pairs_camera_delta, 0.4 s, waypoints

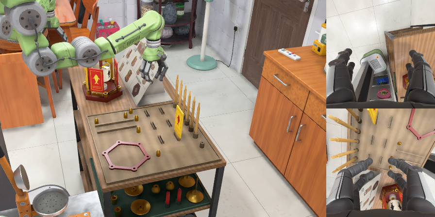R -40 -133 1635, 0 88 48, -83 27 -49, 34, tips 19 -25 146, 18 25 146, -18 25 147, -18 -25 146. L -605 -364 2043, -4 83 55, 99 -3 13, 126, tips 18 74 147, 18 -74 147, -18 -74 147, -18 74 147. Base. Camera 1028, 4 -83 -56

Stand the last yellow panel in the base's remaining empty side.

R: position x=+97 y=+99 z=-79 rotation rx=-0.9 ry=+11.0 rz=+6.5 grip=+1 thumb thumb_x=+0 thumb_y=+0 thumb_z=+0 index index_x=+0 index_y=+0 index_z=+0 middle middle_x=+0 middle_y=+0 middle_z=+0 ring ring_x=+0 ring_y=-1 ring_z=+0 | L: position x=+0 y=+0 z=-1 rotation rx=+0.0 ry=+0.0 rz=+0.1 | base forward=+0 left=+0 turn_left=+0.0
